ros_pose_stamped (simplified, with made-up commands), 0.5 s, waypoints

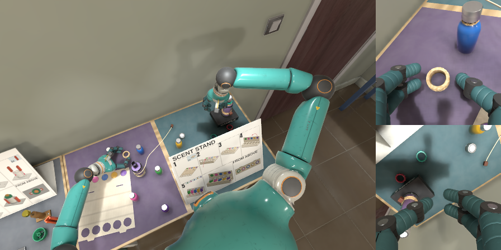R 472 -257 242, 17 3 -98, 64 76 13, 14, tips 0 -16 145, 12 15 146, -12 15 146. L 597 198 33, 32 -69 -65, -95 -25 -19, 46, tips 0 32 145, 12 -31 147, -12 -31 146. Base. Camera 81 98 1022, 42 -24 -87, -54 -84 -3
right_pose: {position: {x: 0.4717, y: -0.2573, z: 0.2420}, orientation: {x: 0.344, y: 0.935, z: 0.043, w: 0.076}}
right_gripper: {position: 0.0136}
right_thumb: {thumb_x: 0.0000, thumb_y: -0.0158, thumb_z: 0.1451}
right_index: {index_x: 0.0115, index_y: 0.0147, index_z: 0.1461}
right_middle: {middle_x: -0.0115, middle_y: 0.0149, middle_z: 0.1463}
left_pose: {position: {x: 0.5967, y: 0.1977, z: 0.0329}, orientation: {x: 0.696, y: -0.583, z: 0.379, w: 0.182}}
left_gripper: {position: 0.0457}
left_thumb: {thumb_x: 0.0000, thumb_y: 0.0319, thumb_z: 0.1450}
left_index: {index_x: 0.0115, index_y: -0.0311, index_z: 0.1470}
left_middle: {middle_x: -0.0115, middle_y: -0.0307, middle_z: 0.1465}
base: {forward: 0.0000, left: 0.0000, turn_left: 0.000}

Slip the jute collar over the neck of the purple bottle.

right_gripper: {position: 0.0140}
right_thumb: {thumb_x: 0.0000, thumb_y: -0.0162, thumb_z: 0.1449}
right_index: {index_x: 0.0115, index_y: 0.0151, index_z: 0.1462}
right_middle: {middle_x: -0.0115, middle_y: 0.0153, middle_z: 0.1464}
left_pose: {position: {x: 0.6003, y: 0.1900, z: 0.0183}, orientation: {x: 0.696, y: -0.582, z: 0.379, w: 0.181}}
left_gripper: {position: 0.0455}
left_thumb: {thumb_x: 0.0000, thumb_y: 0.0315, thumb_z: 0.1451}
left_index: {index_x: 0.0115, index_y: -0.0312, index_z: 0.1470}
left_middle: {middle_x: -0.0115, middle_y: -0.0315, middle_z: 0.1465}
base: {forward: 0.0000, left: -0.0002, turn_left: 0.000}
